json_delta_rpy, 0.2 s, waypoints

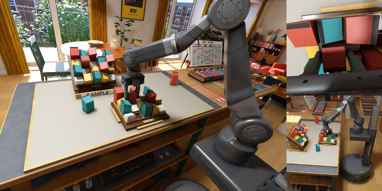R 502 318 117, 0 0 -100, 0 -100 0, 54. Base. Camera -74 625 515, 71 -48 -51, -48 -87 14

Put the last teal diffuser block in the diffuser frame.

{"arm": {"position": {"x": 0.0, "y": 0.0, "z": 10.0}, "rotation": {"roll": -0.3, "pitch": 0.3, "yaw": 0.3}}, "base": {"forward": 0.0, "left": -0.1, "turn_left": 0.0}}
